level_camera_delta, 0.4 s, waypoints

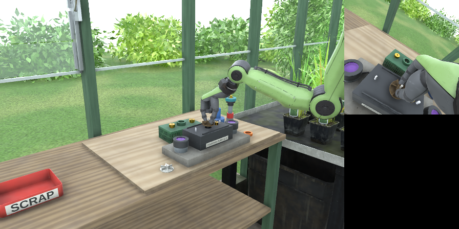R 133 358 1039, -8 99 -7, -65 0 76, 2, tips 15 36 124, 16 60 125, 7 44 70, -10 40 61. Base. Camera 486, -1 31 95, 100 2 0

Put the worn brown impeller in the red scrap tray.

R500487500500501500498t502516494i502484494m500500495r500501495 B500500500
